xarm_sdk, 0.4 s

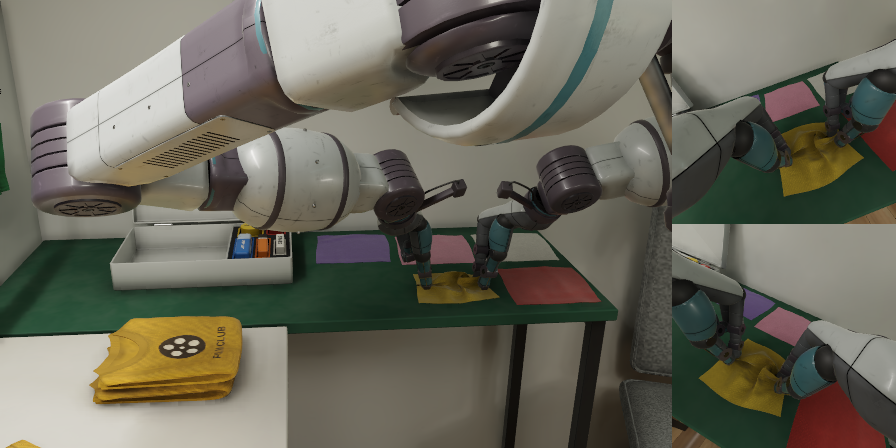R 509 -211 22, 7 26 -96, 96 -27 0, 0, tips 22 43 155, 26 62 154, 9 56 79. L 544 -108 27, -10 -26 -96, -93 37 0, 0, tips 21 -48 154, 25 -62 154, 9 -56 79. Base. Camera -345 500 519, 84 -41 -35, -44 -90 -1
right.set_servo_cartesian([509.5, -210.8, 22.0, 179.9, -15.4, 74.4])
right.set_gripper_position(0)
right.move_thumb(21.8, 42.8, 155.3)
right.move_index(25.8, 62.0, 154.2)
right.move_middle(8.8, 55.8, 78.5)
left.set_servo_cartesian([544.4, -108.1, 27.0, -180.0, -16.3, -111.4])
left.set_gripper_position(0)
left.move_thumb(21.0, -48.0, 154.5)
left.move_index(25.4, -62.4, 154.5)
left.move_middle(8.9, -55.9, 78.8)
base.move(0.0, 0.0, 0.0)

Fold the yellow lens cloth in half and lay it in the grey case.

right.set_servo_cartesian([510.8, -211.3, 18.5, 179.6, -15.4, 74.4])
right.move_thumb(22.0, 60.1, 151.0)
right.move_index(27.3, 53.4, 151.5)
right.move_middle(8.8, 55.7, 78.3)
left.set_servo_cartesian([544.6, -109.0, 30.2, -180.0, -16.3, -111.5])
left.move_thumb(21.8, -60.4, 150.5)
left.move_index(26.5, -52.7, 151.2)
left.move_middle(8.9, -56.0, 78.9)
base.move(-0.2, 0.1, 0.0)
